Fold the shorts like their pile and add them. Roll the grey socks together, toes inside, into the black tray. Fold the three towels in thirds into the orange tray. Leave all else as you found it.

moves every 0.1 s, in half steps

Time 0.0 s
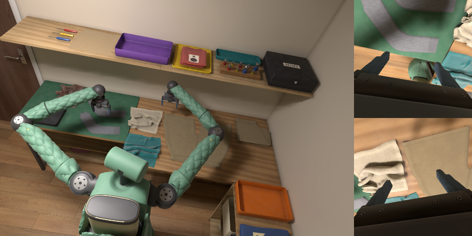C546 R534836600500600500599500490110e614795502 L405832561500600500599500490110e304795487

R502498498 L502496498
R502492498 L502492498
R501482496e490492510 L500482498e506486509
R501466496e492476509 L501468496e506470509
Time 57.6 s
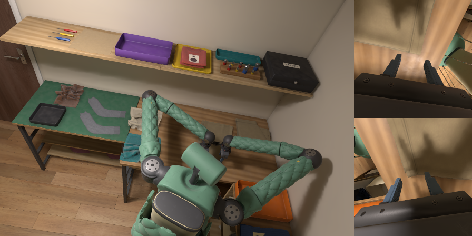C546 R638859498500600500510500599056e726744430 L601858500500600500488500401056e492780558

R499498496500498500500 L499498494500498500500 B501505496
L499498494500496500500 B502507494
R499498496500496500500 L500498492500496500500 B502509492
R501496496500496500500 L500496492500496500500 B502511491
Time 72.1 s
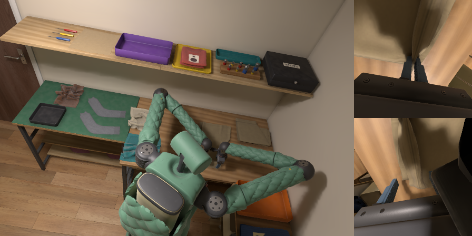C546 R634873495500600505510495599076e719759421 L602879502500600500490501401009e512793583

R496534499e500522520
R498528498e501524514
R498520498e502520511
R498514500e500514512
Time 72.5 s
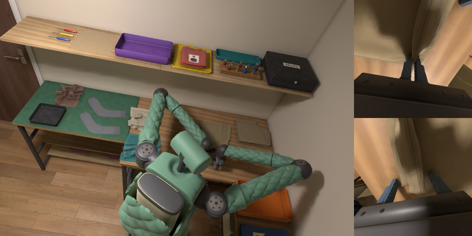C546 R634880495501600506510494599076e719763424 L602879502500600500490500401009e512793583

R498508500
R498504500
hold
hold
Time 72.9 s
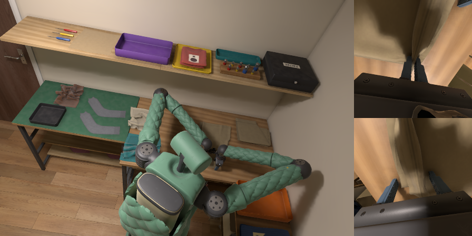C546 R634881495501600506510494599076e719763424 L602879502500600501490501401009e512793583

R499504504504500501492
R500504510508500500500
R502504521513500498500
R502504531519500497492
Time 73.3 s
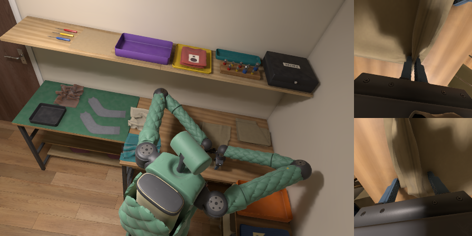C546 R634880497501600510510490599062e719763424 L602879502500600501490501401009e512793583

R502506533518500499500
R501508527514502499492
R500508520
R499508514508502500492
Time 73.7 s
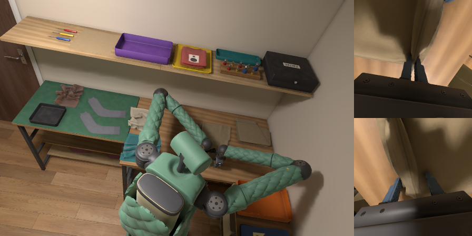C546 R635880500502599514510486599050e719764424 L602879502500600500490501401009e512793583

hold
R497508507508500500492
L498498498500500500497
R497508506508502500492 L498498500500500500497
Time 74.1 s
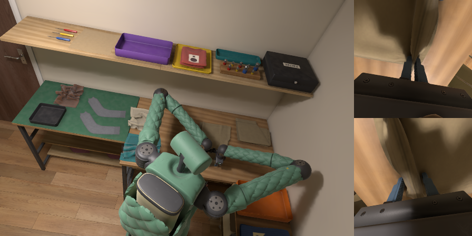C546 R635880500502599515509485598037e719764424 L602879502500600500490500401009e512793583

hold
R497506506506502501492 L496498499
L496498499500500500497
R497506504504500501492 L498498500
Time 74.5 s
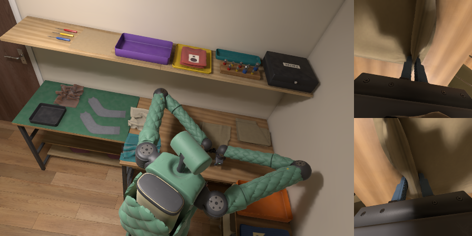C546 R635880501502599516510484598030e719765424 L602879502500600500490500401009e512793583

hold
R498504502504502499492 L498498498500500500497
L498498500500500500497
R498504500502500500493 L498498500500500500497
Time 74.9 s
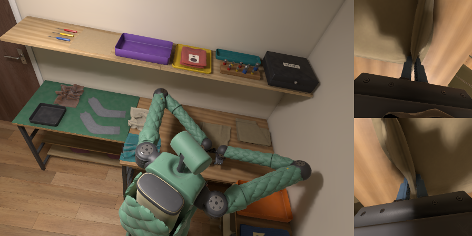C546 R635881501502598517510483598011e719765424 L602879502500600500490500401008e512793583

L496498499500500500497
R498504500500500500496 L498498498500500500497
hold
R498504498500500500496 L498500500
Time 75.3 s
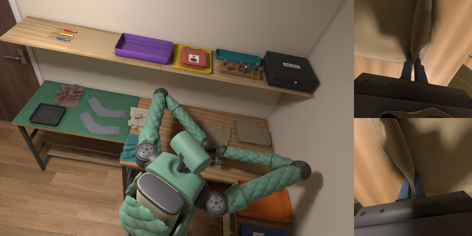C546 R634881501502598518510482598010e719765424 L602879502500600500490500400008e512793583

R498502498 L498498500
R500498500 L498492502500500500497
R500490502498500500500 L499486506
R500474508 L499476514502500500497
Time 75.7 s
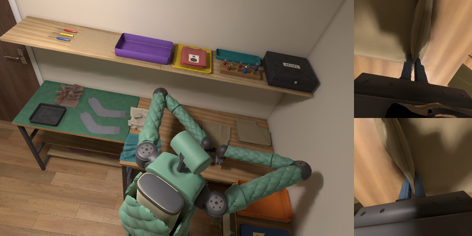C546 R635880502501598517510483598009e719765423 L602877503500600500490500401008e511792583

R503458517498500500500e491474502 L502464523504500499497
R502448521e489468504 L501454527504500499497
R501444527498500500500 L500452531506500501497
R502446531496500499500 L502452535506500501497
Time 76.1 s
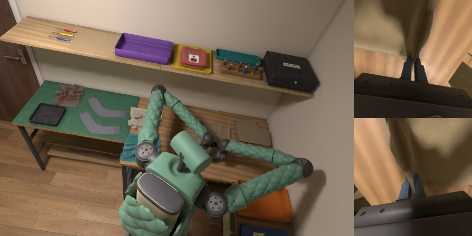C546 R635869507502599516510484598009e718758423 L603868509500600504490504401008e507786583

R504450535494500501500 L503452537504500499497
R503448539494500501500 L502450541506500499497e474468499
R502450541 L502454541506500501497e480470498
R503452539496500499500 L503454539504500501497e478476498
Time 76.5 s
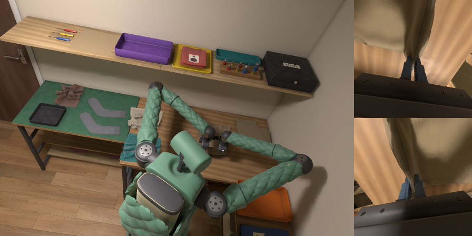C546 R637859516501599512510488599009e715752426 L604858518500600507490507401008e502779583

R504454542494500501500 L503456539502500498497e474480497
R504456543 L502456541502500498497
R502456543498500500500e485488526 L502460541502500500497
R503462539e485490526 L503464539
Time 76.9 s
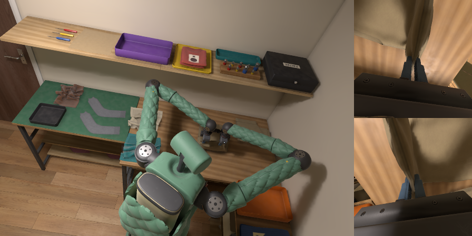C546 R637851525501600509510491599009e712748430 L604850526501600508490508401008e496774582

R504466533e488496522 L502468533502500500497
R504476523 L502478523502500500497
R501484514 L502486513
R501492504 L499492504500500500497
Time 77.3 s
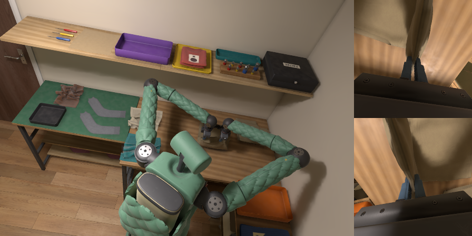C546 R638845531501600509510491599009e710746432 L605845532501600508490509401008e493772582

L500496500500500500497
R500496498
hold
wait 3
L498496498
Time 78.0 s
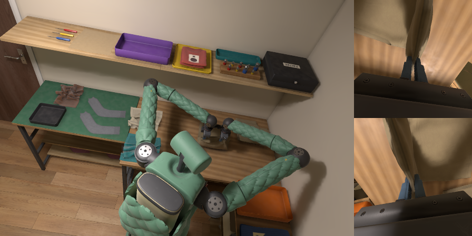C546 R638845531501600509510491599009e709746432 L605845533501600508490508401008e492772582

R500492502 L500492502
R500484510 L500486510
R502474523 L500476522
R504466533 L502466535
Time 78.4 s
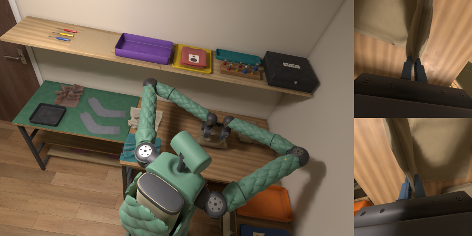C546 R638843534501600509510491599009e709746433 L605843535501600508490508401008e491771581

R504460545e484496530 L504462545502500500500
R506458556502500500500e481496535 L504460554
R507462560e480502539 L505462560504500501497
R505472560504500499500e480508541 L507470562
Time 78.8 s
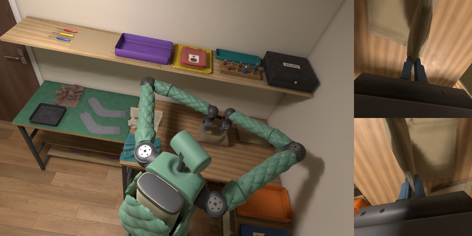C546 R639835546501600509510491599009e705743439 L606835547501600509490509401008e487768581

R507488562e481516545 L507488562506500499497
R507504562504500499500e483526550 L507506562506500499497
R509520563504500499500e482534554 L507522562504500501497
R507528560506500499500e482536552 L507528560504500501497
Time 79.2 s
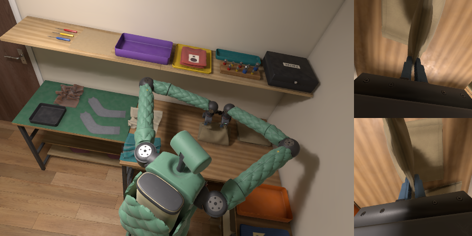C546 R641837562501599512510488599009e701746448 L608837563501599512490512401008e484770581

R507532558e482540552 L505532560506500499497
R506532556506500501500e482544552 L505534558506500499497
R506534554506500499500e481542549 L506534554506500499497
R508536552e478542551 L507536552506500499497
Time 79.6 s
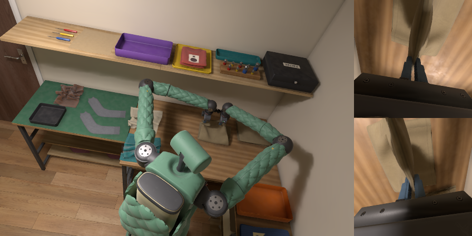C546 R642845575502599515510485598009e697752457 L609845576502599515490516402008e484774581

R506538554506500499500e478548551 L504540554506500501497
R504540554e479550549 L504542554506500501497
R507542550506500499500e479552547 L507542550504500499500
R507540548506500499500e477548545 L507542548506500499497
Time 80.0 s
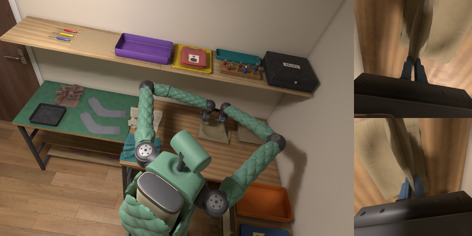C546 R644855587502598519510481598009e693760465 L610855588502598518490518402008e485778582

R506544546506500499500 L506546546506500499500
R506546546 L506546546506500499500
R506548544504500499500 L504548543506500499497
R504548542506500499500e474556542 L505552540e526528503
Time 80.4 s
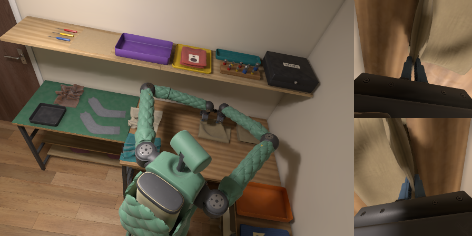C546 R645866597502598521510479597009e689769473 L612866599502598522490522403008e486784583

R504546533e478552532 L504548533504500501500
R503542525504500499500e478548530 L503542525504500501500
R503528515 L501530514504500499500
R500514508504500501500 L500516508
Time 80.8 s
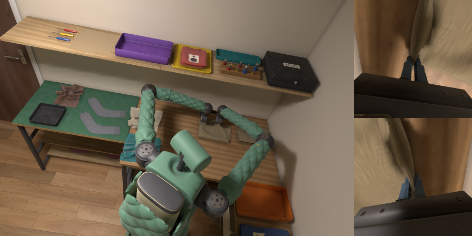C546 R645874603503597523510477597009e686775478 L612874604502597523490523403008e489787583

R500504502 L500504502
hold
hold
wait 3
R500494498
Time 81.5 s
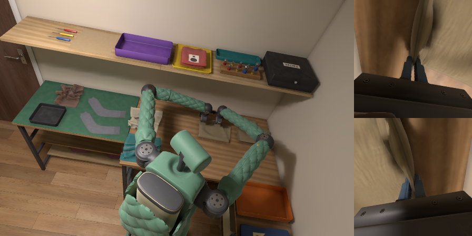C546 R645875603502597524510476597009e686776478 L612875605503597524490524403008e489788583

hold
hold
hold
R501486494508500500540 L499488494508500500540
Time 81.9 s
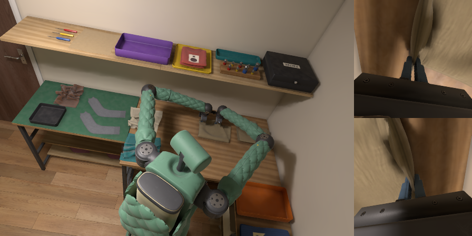C546 R645875603502597524510475596009e686776478 L612875605503597524490524403008e489788583

R502478490517500497540 L500478492516500499540
R503472486519500497540 L500472490521500498540
R501474486516500499540 L502472490519500497540
R500484492512500500540 L501482494510500500529
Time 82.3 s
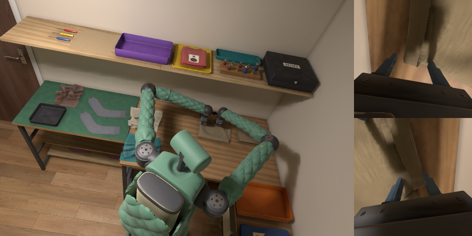C546 R645870601504593537509463593053e690772473 L612870603504593537491537408084e488785583

R501494496504500499535e495508507
R500500498500500500500 L500500500500500500500
L500498498
hold
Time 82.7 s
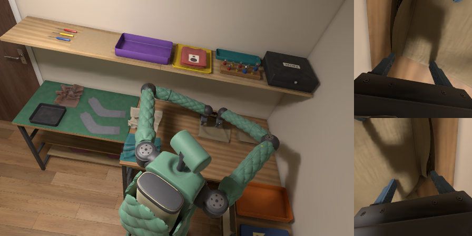C546 R645870601504593537509463592084e690770472 L612870603504593537491537408084e488785583

R501494496
hold
hold
hold
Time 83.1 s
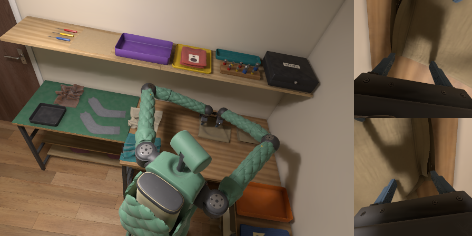C546 R645870601504593537509463592084e690770472 L612870603504593537491537408084e488784583

hold
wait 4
L502498498
R501492496 L501494496
R501486494498500500500 L501486494498500502500
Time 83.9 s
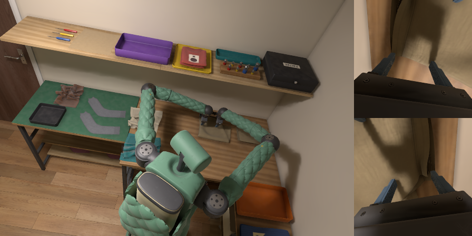C546 R645869601504593537509463592084e690770472 L612870603504593537491537408084e488785583

R503472486494500501500 L500470488496500501500
R506458479492500500500 L498456479492500500500
R512450468490500500500e503488493 L495450471487500502500e504486499
R514450458487500502500e506486489 L497450461486500501500e506484499
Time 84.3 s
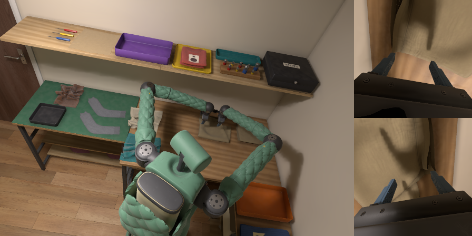C546 R647861596503595530510469595084e692766469 L612861598503595530490530405084e487781583

R519454444486500501500e514488480 L497454449487500502500e504490501
R524464435487500502500e524492472 L497464440487500502500e506496499
R529468422487500502500e530490461 L497470430487500502500e508496500
R537474411487500502500e536490450 L495474418489500502500e510498500
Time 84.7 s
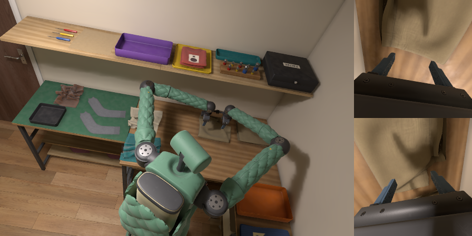C546 R652854583502597522510478597084e698760460 L611855587503598522490522403084e486778582

R538478407489500502500e539494446 L496478414489500502500e514500501
R538484407490500500500e539498444 L498484414489500502500e516502501
R530490424492500500500e529502457 L499490431492500500500e518506503
R520496447494500501500 L497496453e512510502
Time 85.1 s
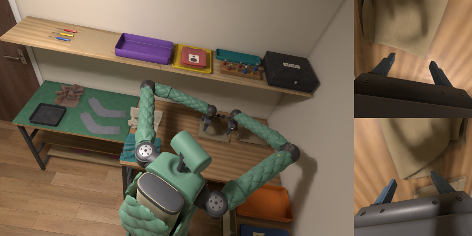C546 R660851564502599515510485598084e706756446 L610851569502599515490515402084e487776582

R510498469 L497498473e510506502
R505498487 L498498487498500502500
L501496496
hold
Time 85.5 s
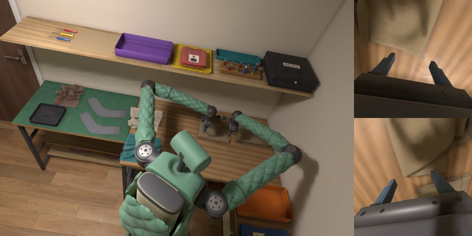C546 R661851561501599514510486598084e708755443 L610851567501599514490514401084e487776582

hold
R493506497500500500492 L499506496500500500492
R485518493 L497518495
R477538492 L495538495
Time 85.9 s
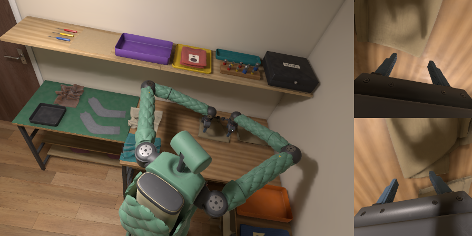C546 R659854561501599514510486598076e708756443 L610855566501599514490514401076e487778582

R471554491500500500492e492532531 L495554493500500500492
R473564491e492536533 L495564493
R479566492500500500492e494540529 L495566493500500498492
R489562492e497544526 L497562495
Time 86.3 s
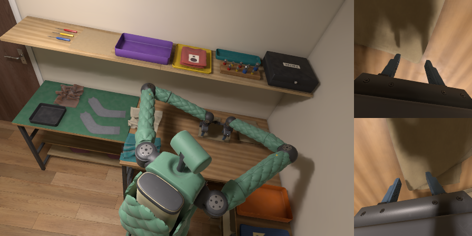C546 R654869559502599514510486599061e707762448 L609869565502599514490514401060e488784583

R497554495500500500496e498542522 L500552498500500500497
R501544496e499538518 L501544496
R501538496e497532518 L501536496
R500524498 L500526498
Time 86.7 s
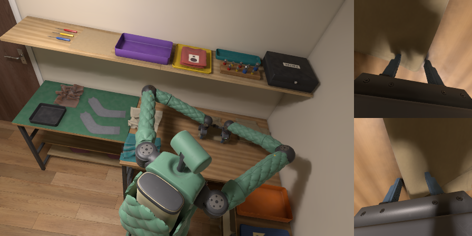C546 R654879559501599513510486599057e706767451 L609879565501599513490513401057e489789583

R500516498 L500516498
R500508498 L500508498
R500504498 L500504498
hold
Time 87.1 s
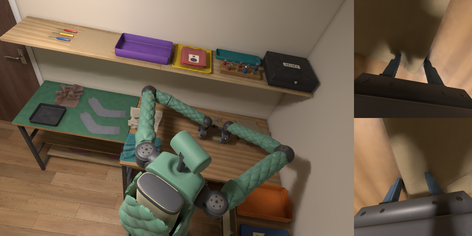C546 R654880559502599514510486599057e706768452 L609880565502599514490514401057e489791584

hold
hold
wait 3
R500502500504500501492 L500504500504500499492
R500502502508500500500 L502504502510500500500
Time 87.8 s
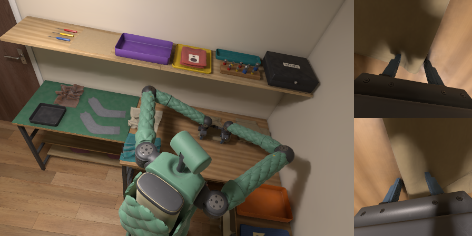C546 R654880559501599514510486599057e706769451 L609880565502599514490514402058e490791584

R500504508516500499500 L502504509516500499500
R501504514523500498492 L503504515523500498492
R503506519527500497500 L502506521525500497500e520496500
R500508520525500497492 L504508523525500497492e522492500
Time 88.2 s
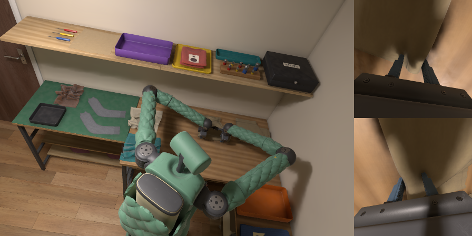C546 R654879561503596527509473596043e708769449 L609879567503596527490527404044e492789584

R503510519520500500500 L502510521521498498500e516504501
R501510514514500501492 L503510517515498497492e514506501
R502512511510502500500 L501512514511498498500e512510500
R500510508506502499492 L500510510506500499492
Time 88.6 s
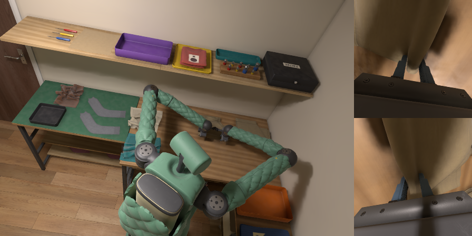C546 R654879563503593535509464593029e709769447 L609879569504593535490536407030e493788584

R499510506
R499508506504500499492 L499508506504500499492
hold
R499506504504500501493 L500506502502498498493
